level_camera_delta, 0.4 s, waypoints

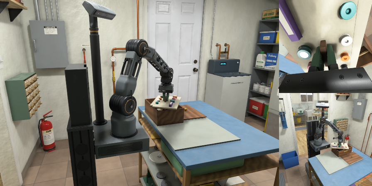R 184 392 1279, 0 100 0, -95 0 31, 12. Base. Camera 561, 0 26 96, 100 1 0

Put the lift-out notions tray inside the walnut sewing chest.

R488505539500449500488 B500500500
